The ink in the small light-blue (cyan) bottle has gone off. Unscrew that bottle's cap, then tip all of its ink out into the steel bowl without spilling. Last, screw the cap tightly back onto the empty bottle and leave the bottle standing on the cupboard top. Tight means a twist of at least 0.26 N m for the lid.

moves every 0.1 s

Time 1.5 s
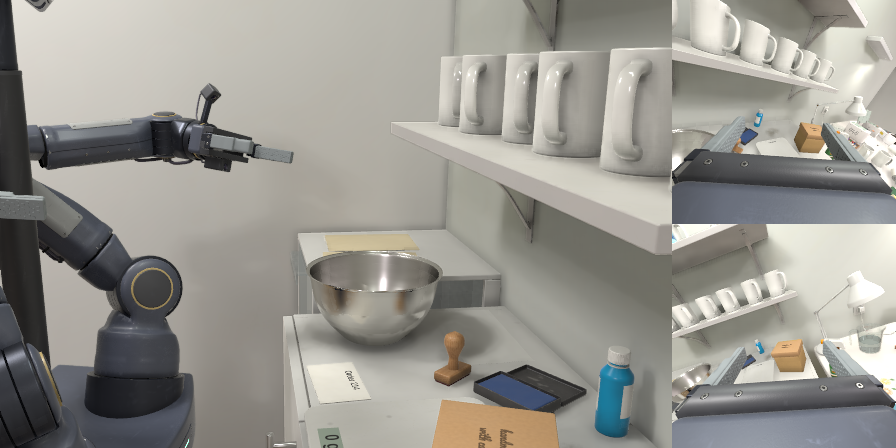C514 R435537380599507509508522403110e367526452 L473537522587507451453476415110e359537507

R501500500500500500478 L501500500500500500460
R505501501500499501500 L501500500501500500460
R511504503500497502500 L502500501502500501460
R520507507500494503500 L504500502505501502500
R529510510500491503500 L507501503508502503460
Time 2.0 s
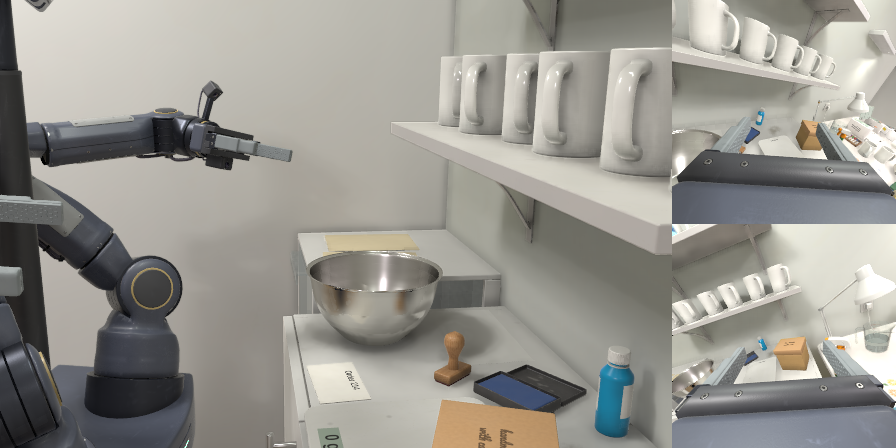C514 R440539382598510515512522403110e367525450 L474537522586510450453479414087e359536507

R538514514500489505500 L509502503510503504460
R543516516500488506500 L511502503512503505472
R546517519500487506500 L511502503513503505500
R549519521500486507500 L511503503513504505500
R550520523500487507500 L511504502513504505500
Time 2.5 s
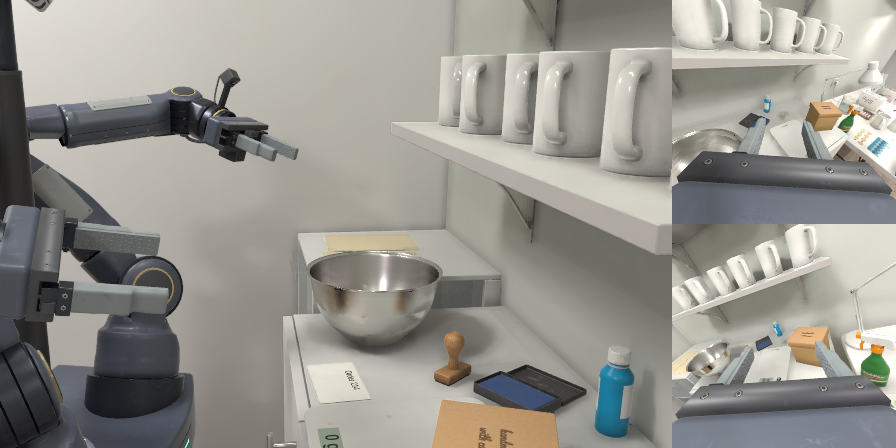C514 R463548392591520537532525408088e369520437 L479538524581529449449494414052e366530511

R549519525499487507500 L511504501513504505500
R548519526499488507500 L510505499513505505500
R548519527498488507500 L510505498513506505500
R547518528498490507500 L510506497512506505500
R547518529498491506500 L509506497512506505500
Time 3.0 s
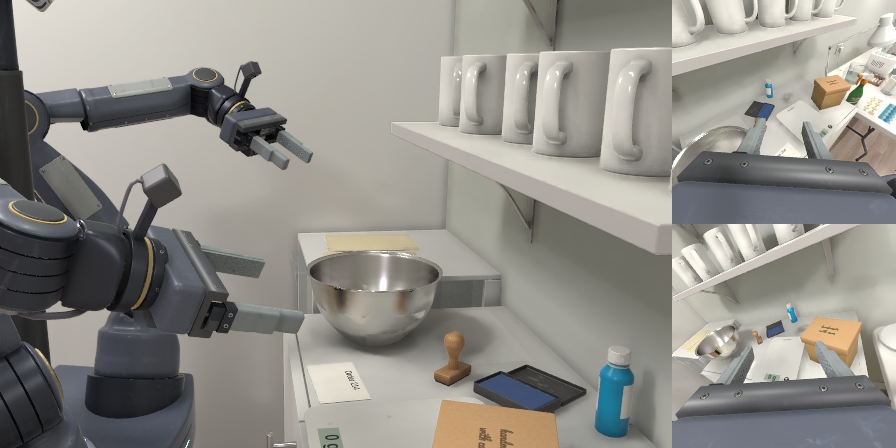C514 R488558406578532554547527416088e379515417 L485541523573547451441508420052e373524515

R546518529498492505500 L508507496512506505500
R545518530497493504500 L507507495512506505500
R545517531497495504500 L507508495512507505500
R545517532497496503500 L506507495511507505500
R545517532497498502500 L505507495511507505500
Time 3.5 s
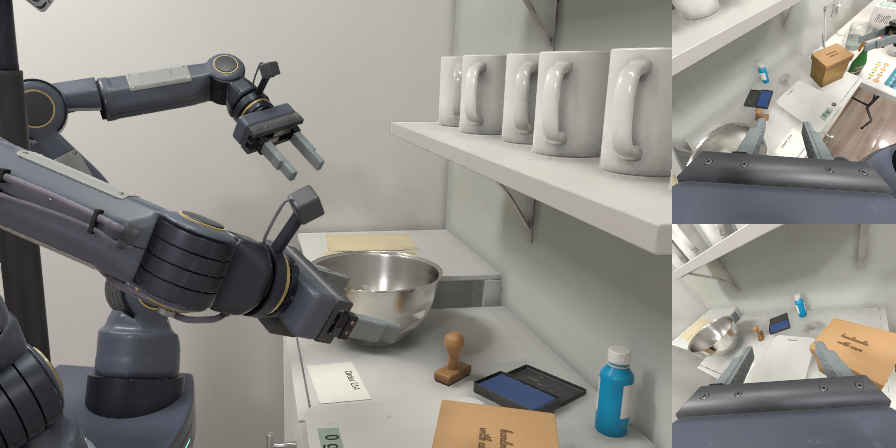C514 R511567422569540560554527420088e395515397 L488545520563563454431518430052e379520518

R544518533496499501500 L505507494511508505500
R543518533496500499500 L505507494511508505500
R543518533497502498500 L504508494510508506500
R543518533497503498500 L503508493510509506500
R543519533496504497500 L503507493510509506500
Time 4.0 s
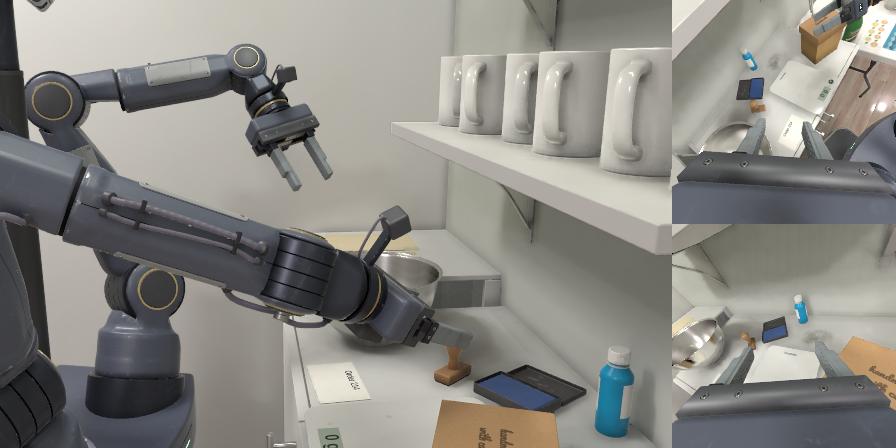C514 R531576437570543558554522419088e419522384 L491548517551576459421522443052e386517522

R543520533496506497500 L502507493510509506500
R542522532496508496500 L502507493510509506500
R541522531496509496500 L501507493509510506500
R541525530496510496500 L502508492508510506500
R540526528496510496500 L505511486507508505500
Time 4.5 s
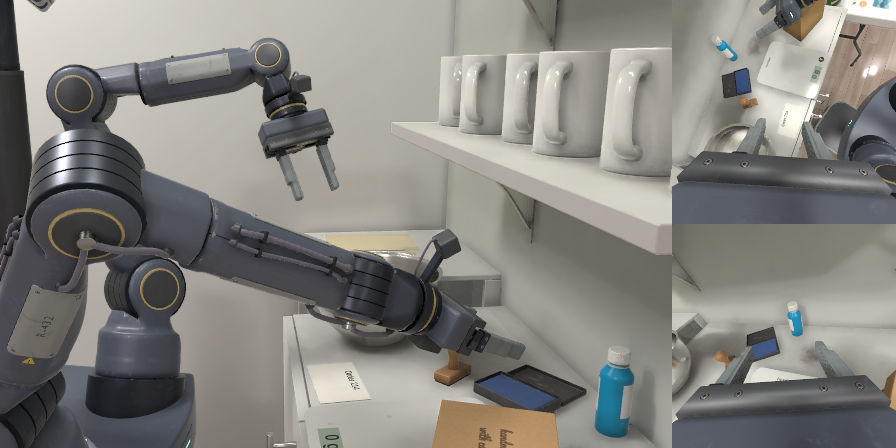C514 R554589456579542544543513411088e446530390 L493553513534588466409520463052e395514528

R540530526495511496500e548522532 L508516478506506504500e518496508
R539532523495512497500e544523537 L510519472503504502500
R538532522496513497500e542527538 L510521470501502501500
R536532517496513496500e538530535 L509519471
R534530514497512496500 L507516475
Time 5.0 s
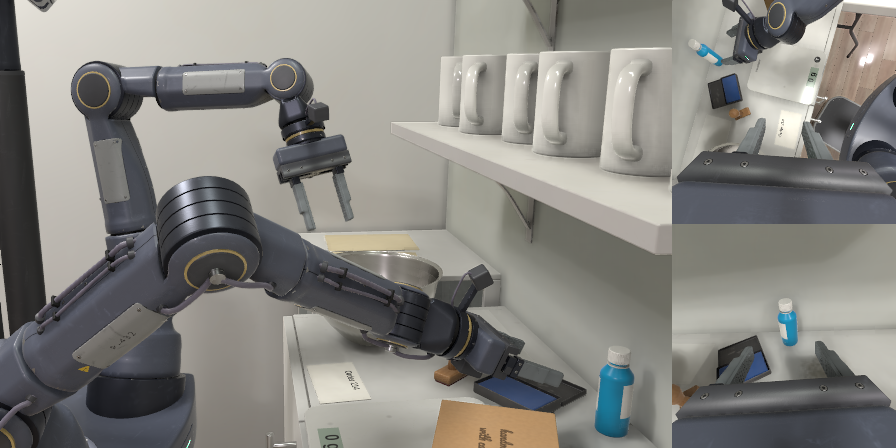C514 R572604467588540526527505404088e468542407 L498562500529590468407519469052e403513532

R530525509497511496500 L504511481
R527518505498510496500 L502507488
R522510502498508496500 L500503494
R516506500499506496500
R509502499
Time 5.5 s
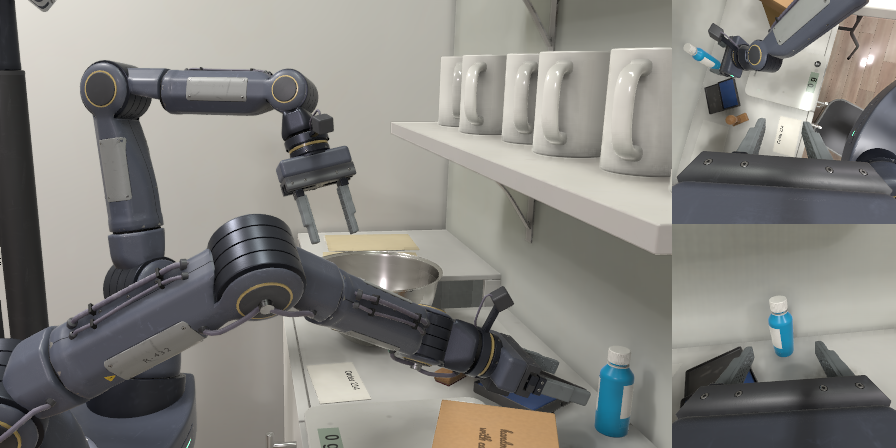C514 R585613470593535511512500401088e478554419 L500566495529590468407519468052e407513534

R503500499500502499500
hold
R499499500
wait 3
R498499499 L497499499
hold
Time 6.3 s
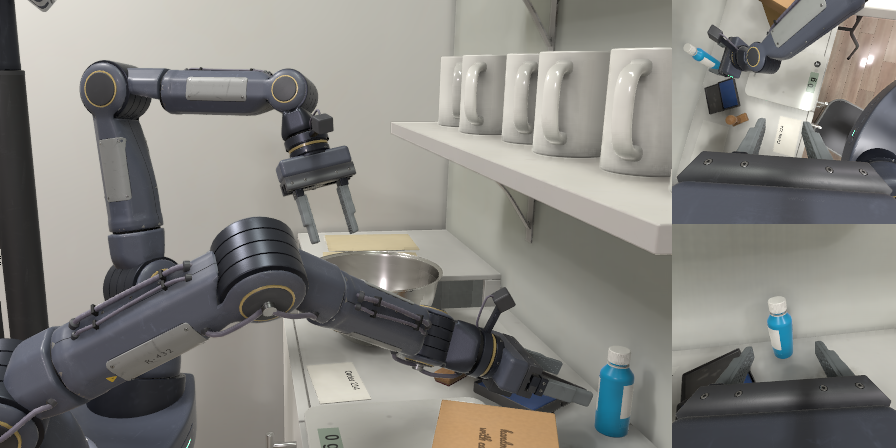C514 R586613470593534510510500401088e478555420 L499566494529590468407519468052e406513534

R499498499
hold
hold
R506502501 L499499500502506497500
R514505502 L499499500505514494500
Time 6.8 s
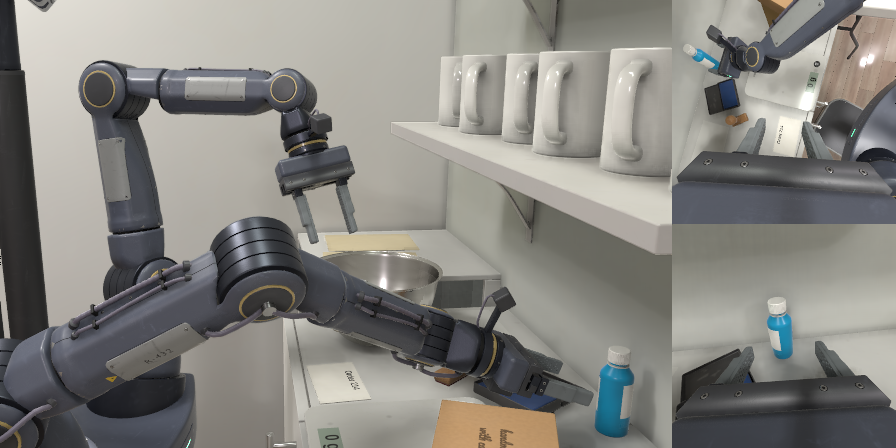C514 R587613470593534510510500401088e478556420 L499566494529590468406520471052e406513534

R522509504 L499500500509527490500
R528510504500500500495 L499500499512538487500
R530511504 L498500500515546484500
R528510504 L498499500516548483500
R523508503 L498499499516549483500
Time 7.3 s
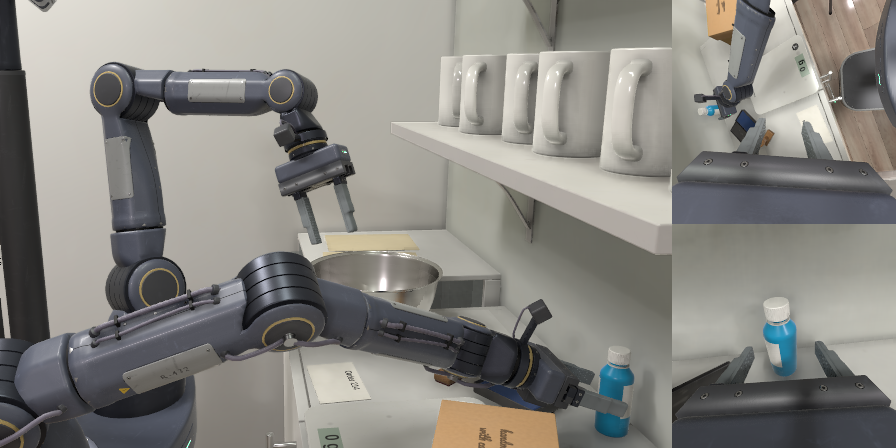C514 R599618472593535509510500401087e484569429 L499566495529590468413539530052e408514541

R518506501500500499495 L499499499516549483500
R512503500 L499499499516548483500
R506501500500500500495 L498499499516549482500
R502500500 L498499500516548483500
R500499499500500500495 L498500500516548483500
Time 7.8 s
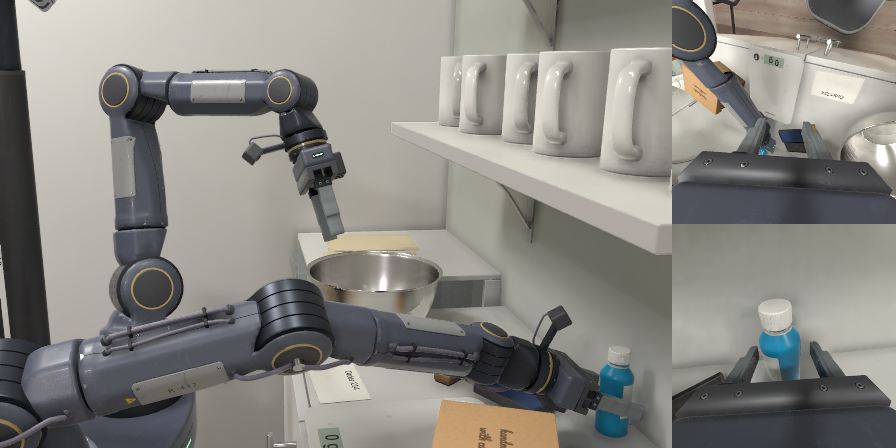C514 R607621473593535509510500401073e485577433 L499566494529590468483538591052e410515545

L499500500516548483500
R498499499500500499495 L499500499516549483500
L499499499516549483500
R498499499500500500495 L498499499515548483500
R499499499 L498499500515548482500
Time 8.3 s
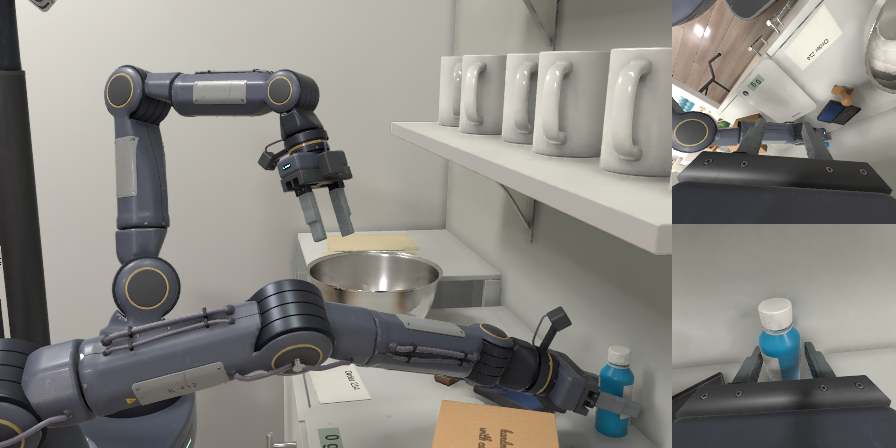C514 R607621473593534510510500401058e485577433 L499566494529590468573501568052e411515547

R499499499501500500495 L498499499516548482500
L499499499516547483500
R498499499500500500495 L499499499515544485500
L499500500511533488500
R499499499500500500495 L499500499507522492500
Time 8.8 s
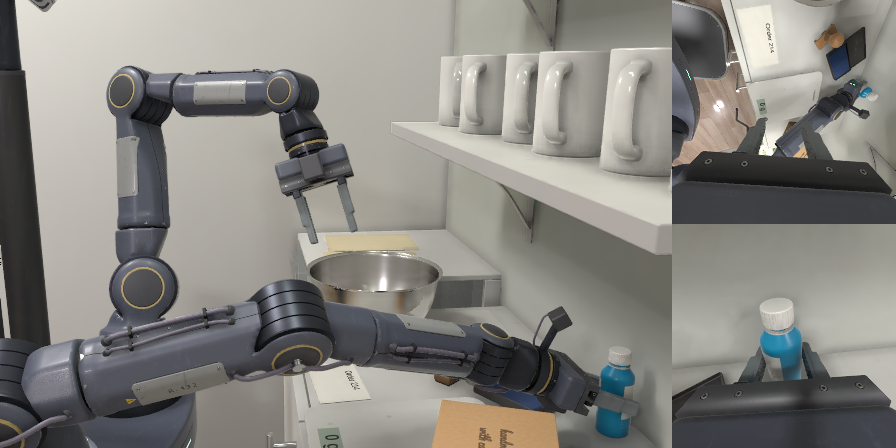C514 R607621473593534510510500401048e485577433 L499566494529590468594468495052e412516549

L498499499503511496500
R499499499500500500495
hold
R498499500500500499495
hold
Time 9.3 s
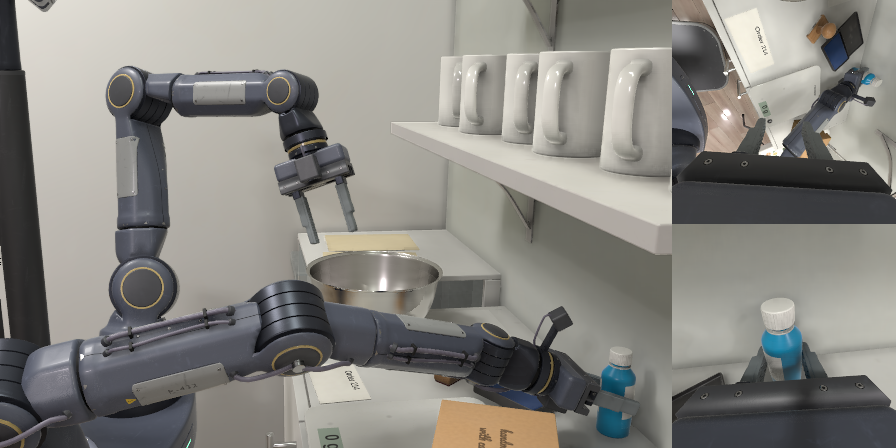C514 R607621473593535510510500401044e485577433 L499566494529590468592465485052e412516549

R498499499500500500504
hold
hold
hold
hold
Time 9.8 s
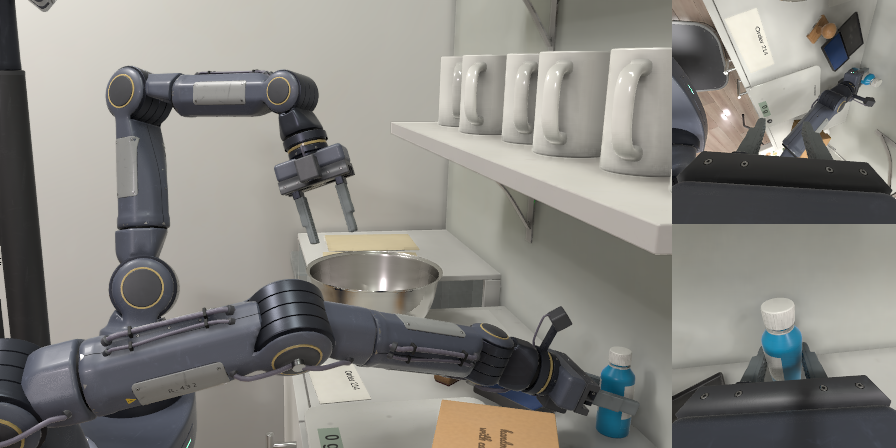C514 R607621473593534510510500401044e485577433 L499566494529590468592465485052e412516549

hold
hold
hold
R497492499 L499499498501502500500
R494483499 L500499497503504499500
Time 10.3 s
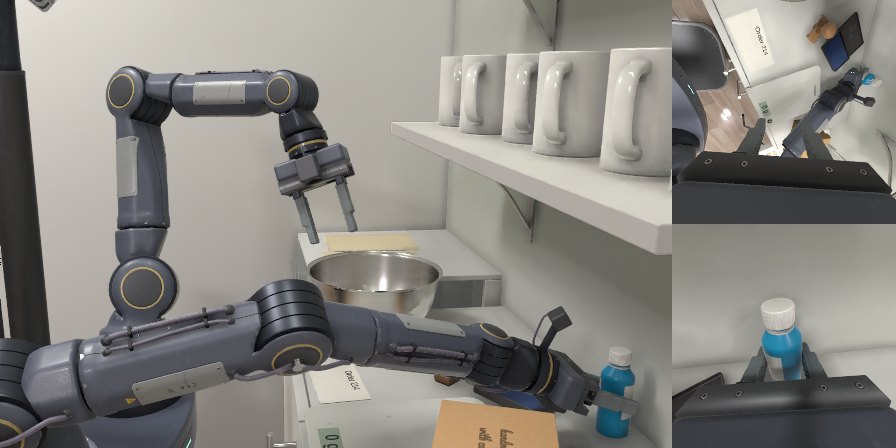C514 R607621473593534510510500401044e485577433 L499566494529590468592465485052e412516549

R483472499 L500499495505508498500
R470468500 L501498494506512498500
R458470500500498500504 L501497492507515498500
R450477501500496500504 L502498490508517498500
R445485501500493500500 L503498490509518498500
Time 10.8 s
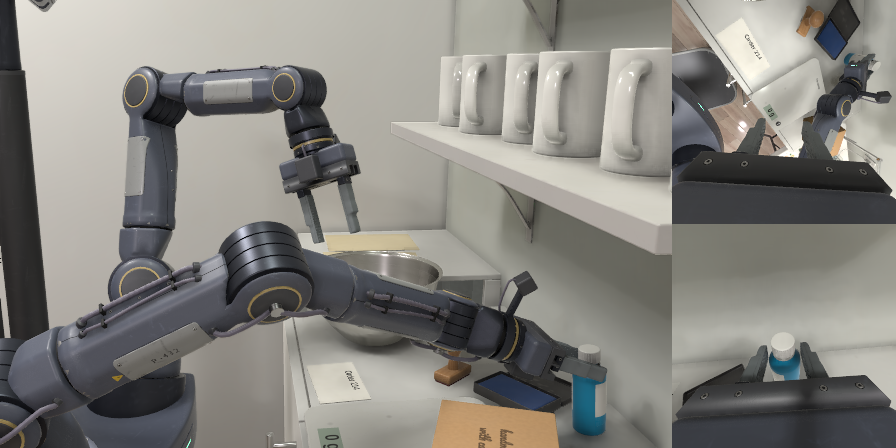C514 R591607473593534512513500401046e478556424 L500565491525593472585465461052e420516550

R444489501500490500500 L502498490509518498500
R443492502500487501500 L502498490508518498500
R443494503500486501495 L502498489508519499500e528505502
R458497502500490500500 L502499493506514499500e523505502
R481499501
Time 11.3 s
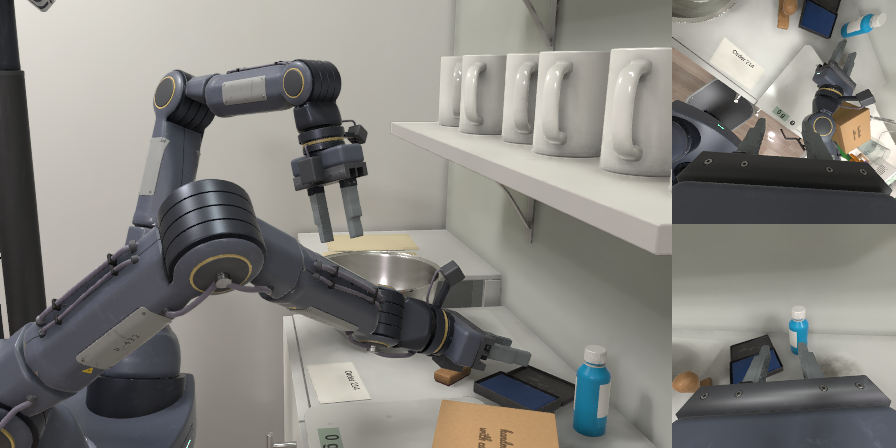C514 R565603474589534529531499405040e468543406 L502564486520596478568471433052e432518551

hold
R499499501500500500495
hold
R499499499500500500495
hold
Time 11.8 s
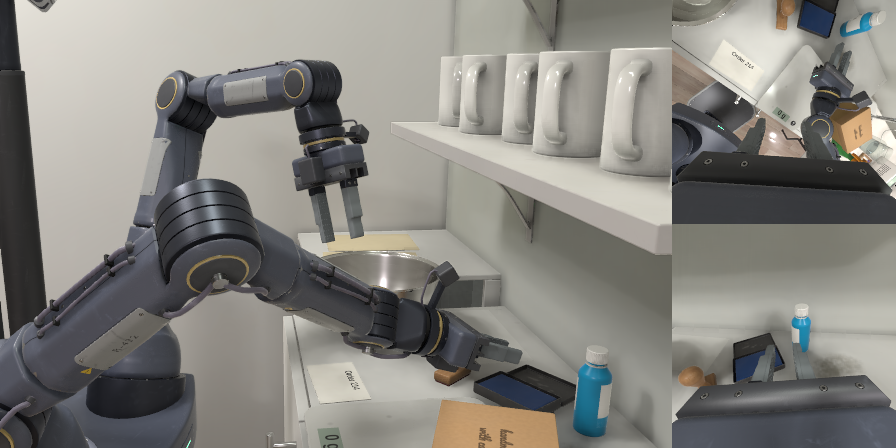C514 R564603474589534530532499405025e468543406 L502564487520596478567471432052e432518551

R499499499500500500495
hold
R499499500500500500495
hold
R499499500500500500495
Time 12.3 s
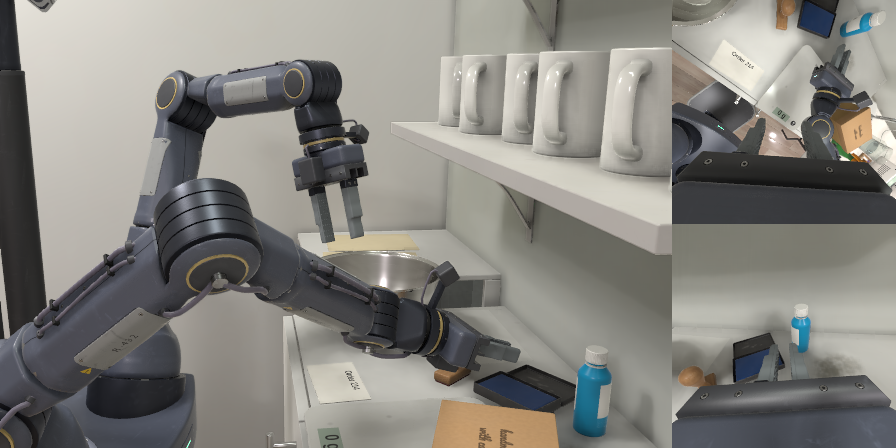C514 R564603474589534530532500405015e468543406 L502564487520596478567471432052e432518551

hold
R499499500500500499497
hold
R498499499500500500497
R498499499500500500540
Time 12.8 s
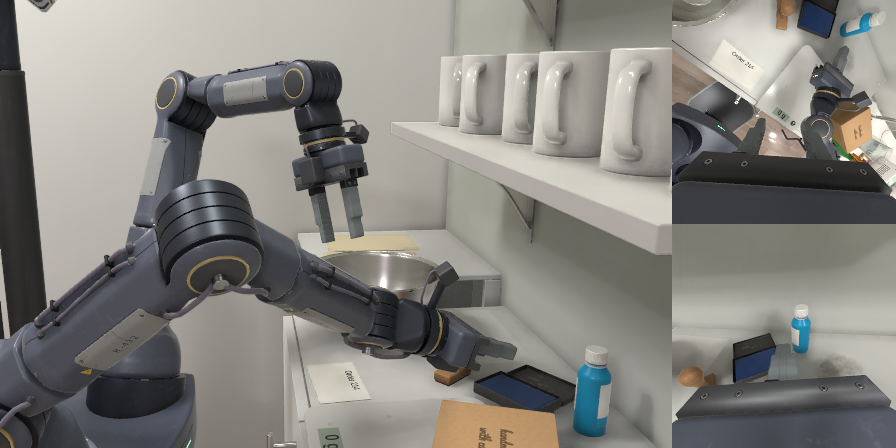C514 R564603474589534530532499405000e468543406 L502564487520596478567471432052e432518551

R498502498500501500540
R500505497500502500540
R504510495500504500540
R509514494500505500540
R518516496501507500540
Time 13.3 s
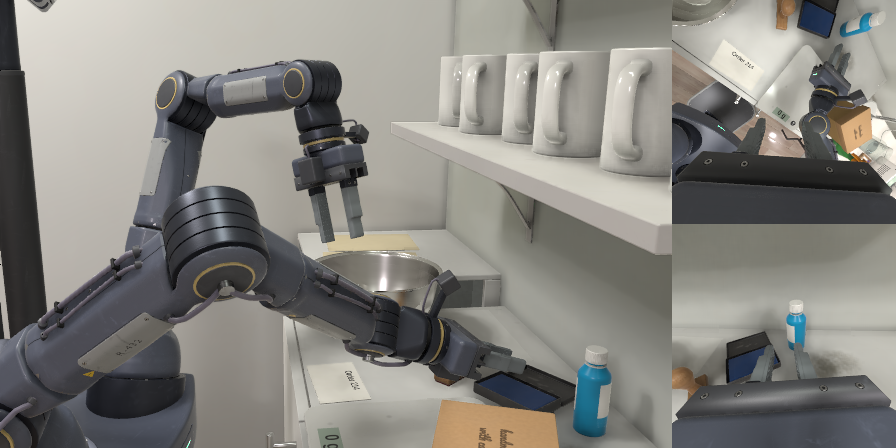C514 R565606473590534526528499404028e470545407 L502564487520596478567471432052e432518551

R527516498501509500539
R532515500500511500500
R534514500500510500500
R533512501500507500500
R533512501500503500495
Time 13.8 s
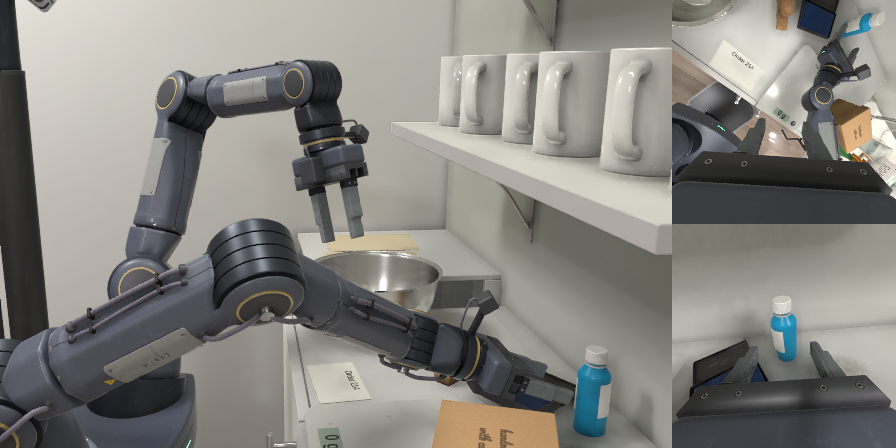C514 R582615472593534511512500401074e478556418 L502564487520596478567471432052e432518551

R530510503500501500500
R529510502
R524508503
R517506502
R511503501500500499495
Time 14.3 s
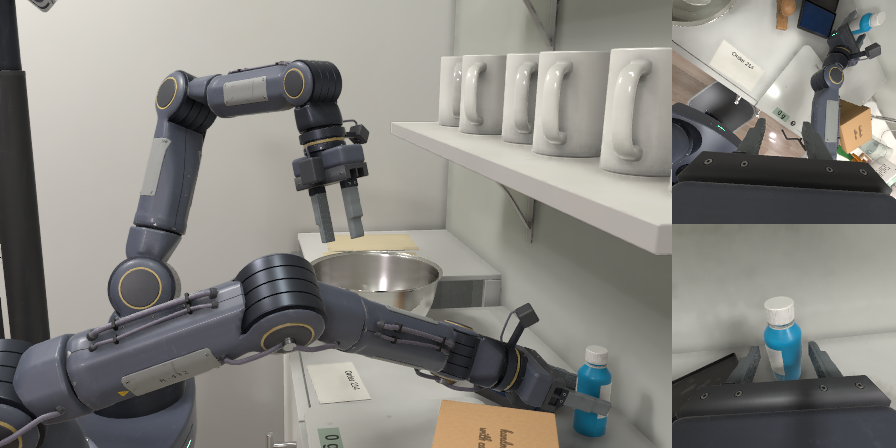C514 R595620474593535510511500401069e483568426 L502565487520596478567471432052e432518551

R507502500
hold
hold
hold
R499498499500500500495
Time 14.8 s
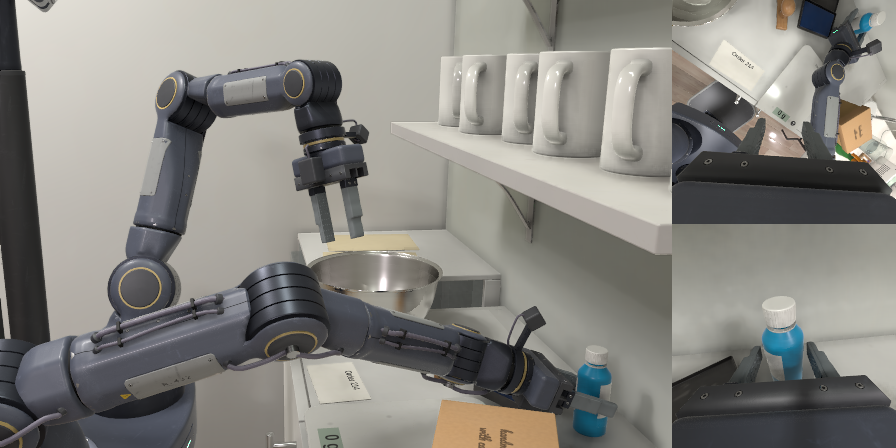C514 R598621474594534510511500401064e484570427 L502564487520596478567471432052e432518551

hold
R499499499500500500495
hold
R498499499500500500495
hold
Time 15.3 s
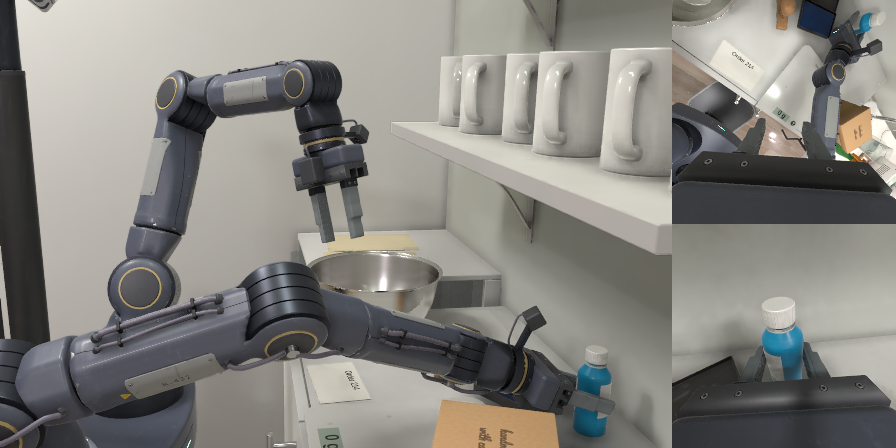C514 R598621474593534510511500401049e484570427 L502564487520596478567471432052e432518551

R499499499500500500495
R499499500
R499499500500500500495
hold
R499499499501500500495
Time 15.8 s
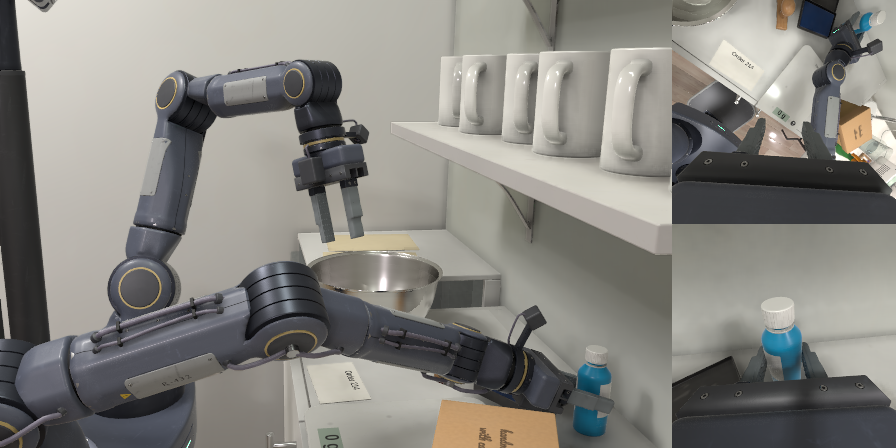C514 R598621474593534510511500401044e484570427 L502565487520596478567471432052e432518551

hold
R499499499500500500504
hold
hold
R497492499
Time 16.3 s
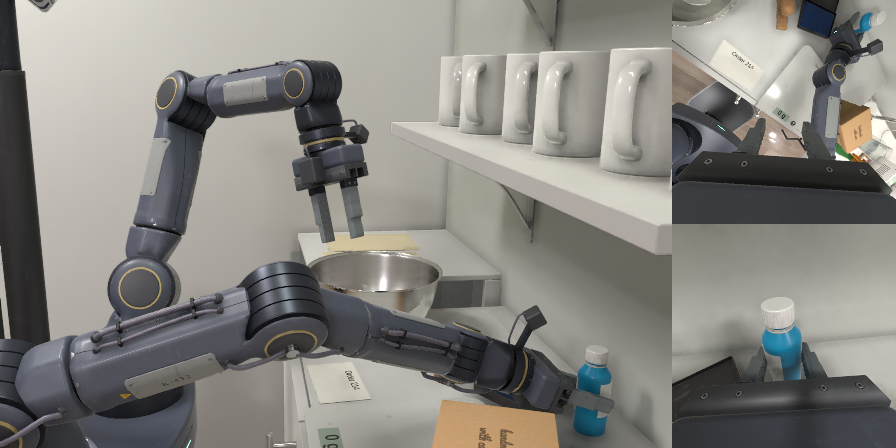C514 R598621474593534510511500401044e484570427 L502564487520596478567471432052e432518551

R494483499
R483471500 L499499498501502500500
R469466500e484462488 L499498497502505500500
R456468500500497500500e479456480 L500498494503509500500
R447476500500494500500e477459474 L501498492505512499500
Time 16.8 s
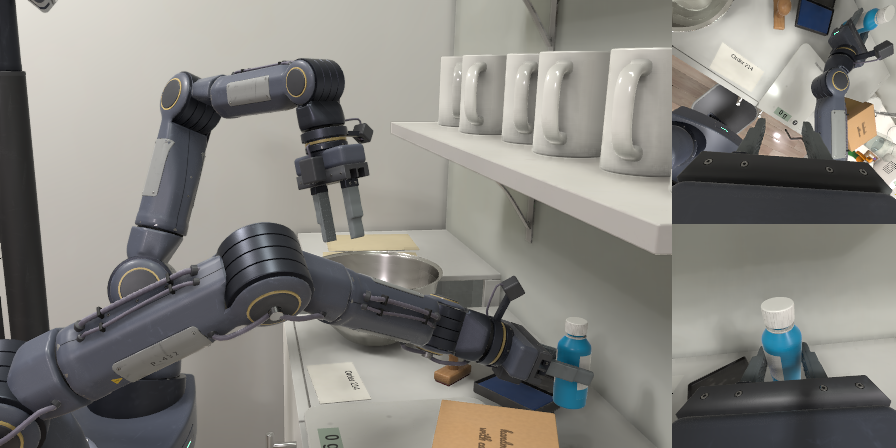C514 R587609474593534511512500401044e478555422 L503564486518596479563472427052e435519551

R444485500500491500500 L502498490506515499500
R443489501500488500500 L502498489507517500500
R442492502500485500500 L503499489507519500500
R440494503500484500500 L503500488507519500500
R440496503500484500500 L502502489506519501500
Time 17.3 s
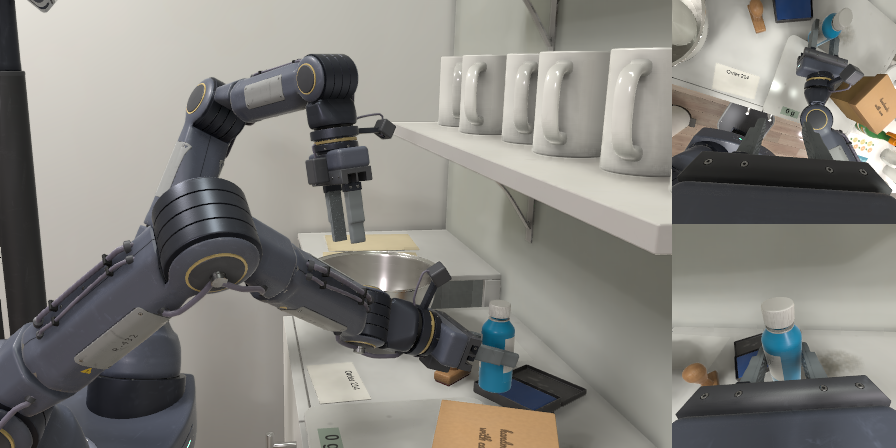C514 R562604474590534528530500405044e466542404 L504564481514598485540481411052e447521548

R439497503500484500500 L502503489506519501500
R440499503501484500500 L502505491505519501500
R440500503501484500500 L502507491505519501500
R439501503500484500500 L502509493505519501500
R442500503500485500500 L501510494505519502500
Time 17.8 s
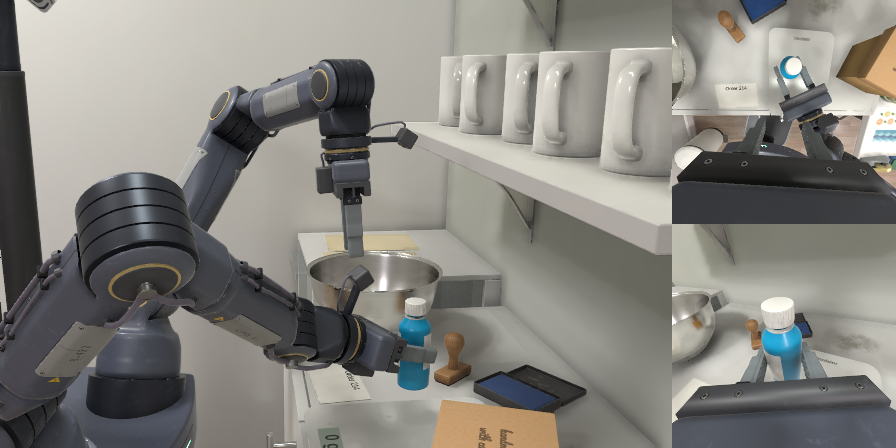C514 R531603476579534552555500416044e455538386 L506566476508599491508491401052e458525543

R451500502500487500500e482499478 L500510495505519502500
R460500502500489500500e485500483 L500511496505519502500
R471500502500492500500 L500513497504519502500
R482500501500495500500 L499516498504518503500
R491499501 L499523499503513502500
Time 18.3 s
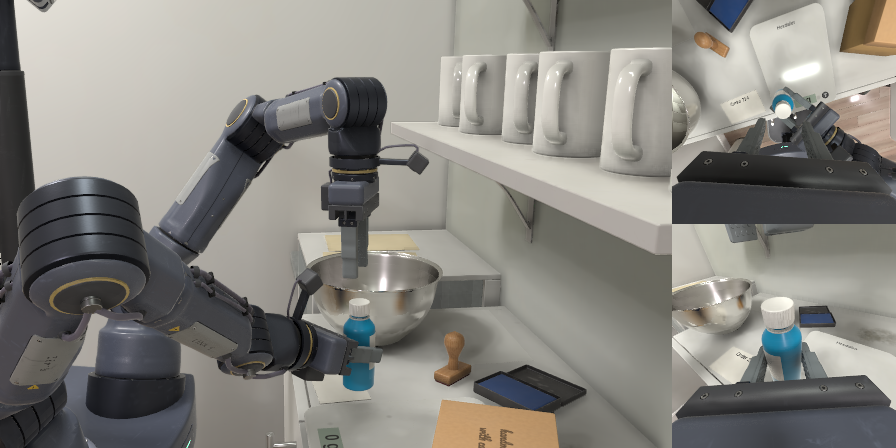C514 R510604476567534566570500429044e447538378 L507574474501600499471499404052e465529540

L499529500502508501500
L499529501
L499524501
L499516500
L499509500
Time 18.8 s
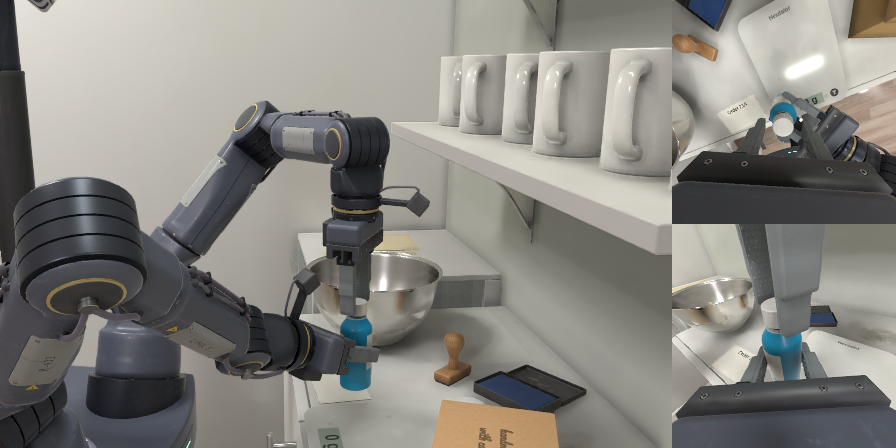C514 R510603476567534566570500429044e447538378 L507586474500600500465500407052e468531542

L499503500
hold
hold
hold
hold
hold
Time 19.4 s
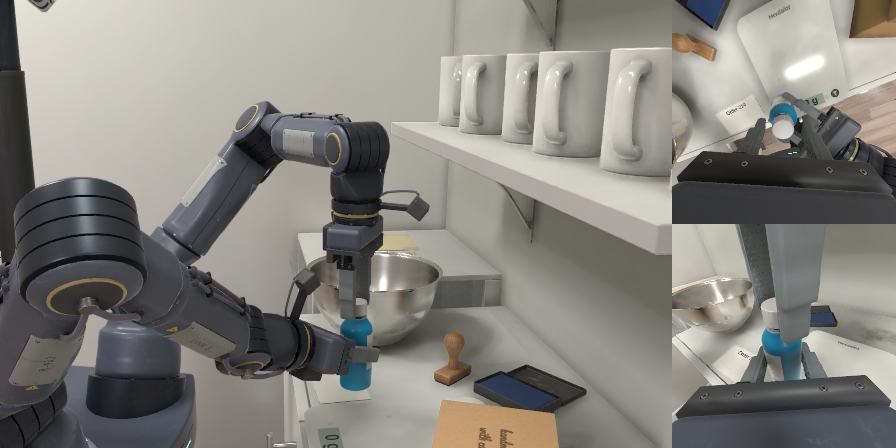C514 R510603476567534566570500429044e447538378 L507587474500600500465500406052e468531542

R499500501
hold
hold
hold
L499501501
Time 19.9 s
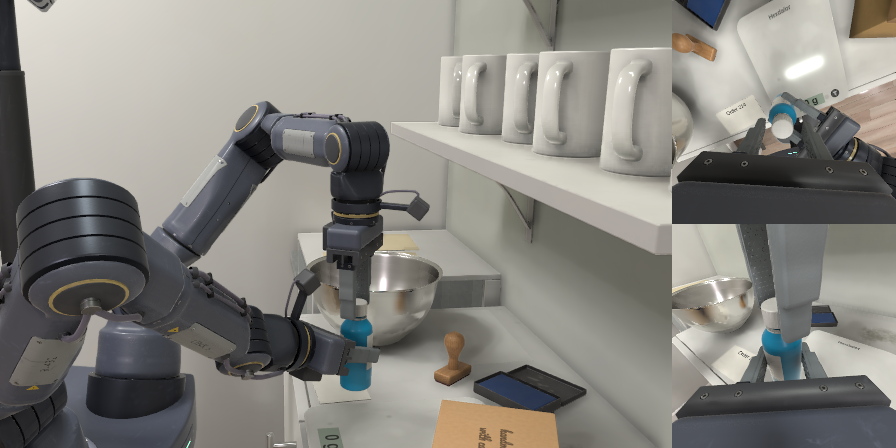C514 R510604477567534566570500429044e448538378 L507587474500600500465500406052e468531542

L500502501500500500493
hold
hold
hold
L499499501500500500493
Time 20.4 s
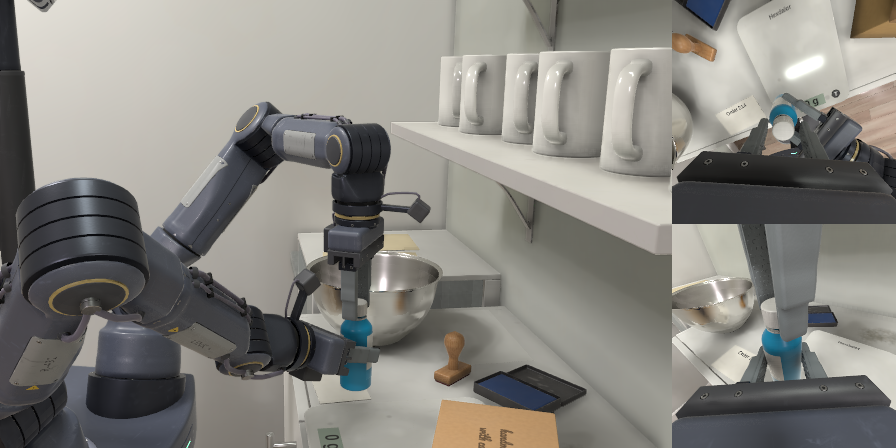C514 R510604477567534566570500429044e448538378 L507588474500600500465500406042e468531542

L499499501500500500493
L499499500500500500493
L499500500500500500493
L499500500500500500493
L498500500500500500493
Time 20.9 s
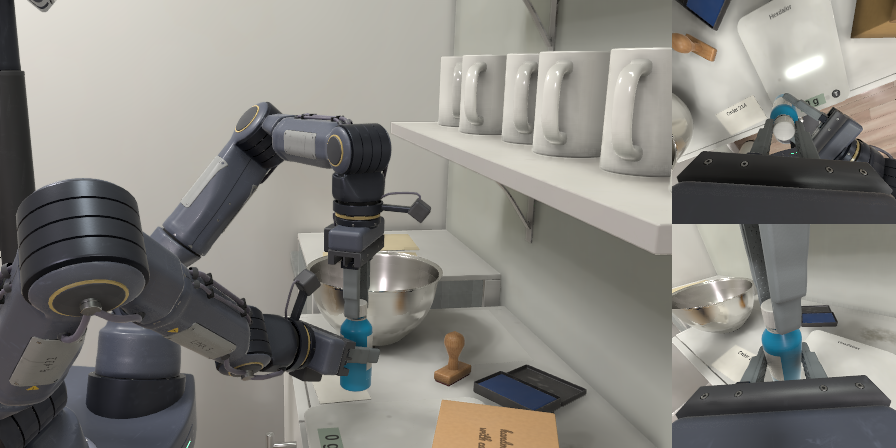C514 R510604477567534566570500429044e448538378 L507588474500600500465500406029e468531542

hold
hold
L499499500500500500493
L499499500500496500504
L499500500500489500500
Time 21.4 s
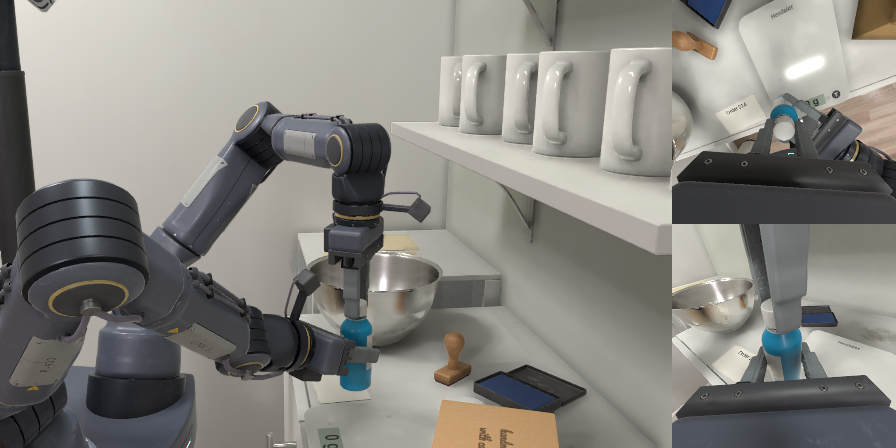C514 R510604477567534566570500429044e448538378 L507588474500600501466501406028e468531542

L499500500499478500500
L498499500499467500500e496497498
L498499500500457500500
L499499500500449500500
L499499500500446500500
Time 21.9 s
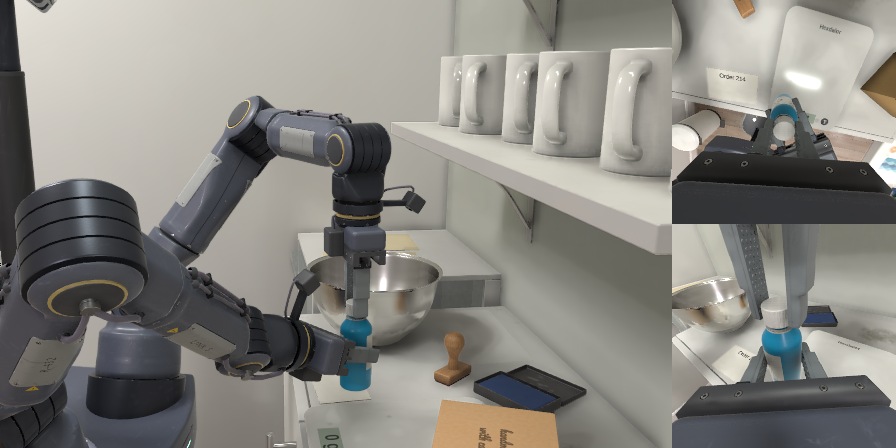C514 R510604477567534566570500429044e447538378 L507588474500600500536500407028e465529540

L499499500500444500500
L498499500500445500500
L498499500500446499500
L498499500500444500500
L499499500500444500500
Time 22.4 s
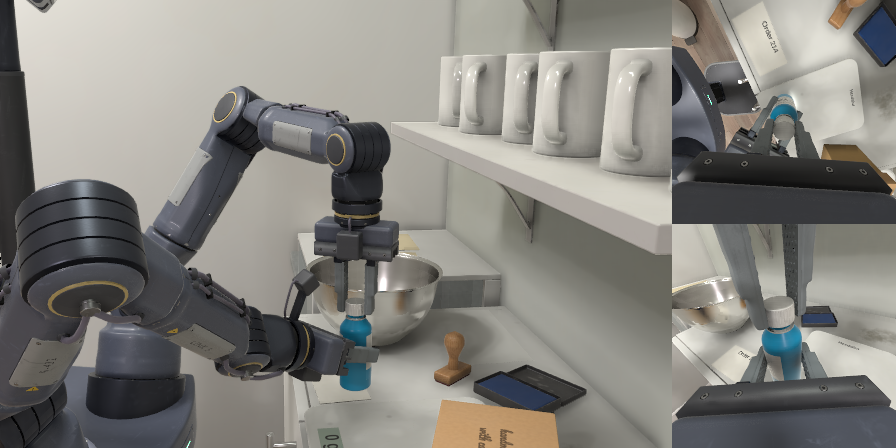C514 R509604477567534566570500429044e448538378 L507588474500600500598500479028e460525537

L499499500500446500500
L499499500500445500500
L498500500500445500500e496496496
L498499500500445500500
R500499501 L498499501500446500500
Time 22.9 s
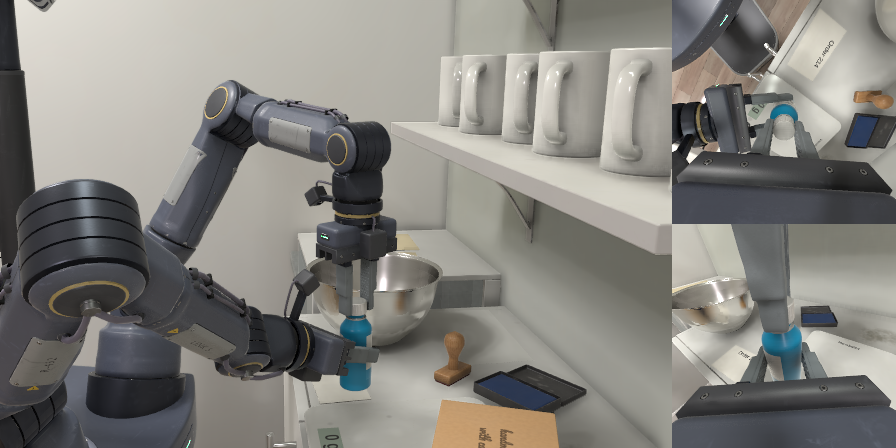C514 R509604477567534566570500429044e448538378 L507587474500600500579500562028e457522534

L499499500500446500500
L498499500500445500500
L498500500500445500500
L498500500499445500500
L498500500500446500500
